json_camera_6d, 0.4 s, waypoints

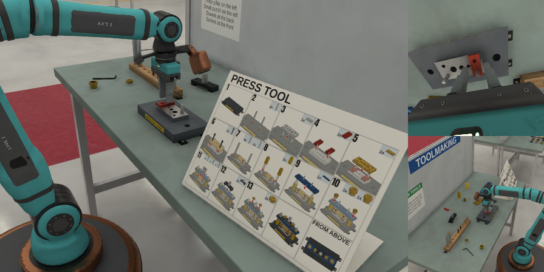R -124 -129 1215, -3 88 48, -55 -42 72, 36. Base. Camera 1418, 3 -88 -48
{"arm": {"position": [-0.124, -0.129, 1.215], "rotation": [-0.834, 0.240, -0.497, -0.551, -0.415, 0.724], "gripper": 0.036}, "base": [0.000, 0.000, 0.000]}

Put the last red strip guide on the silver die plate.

{"arm": {"position": [-0.105, -0.164, 1.217], "rotation": [-0.900, 0.182, -0.396, -0.435, -0.443, 0.784], "gripper": 0.036}, "base": [0.000, 0.000, 0.000]}
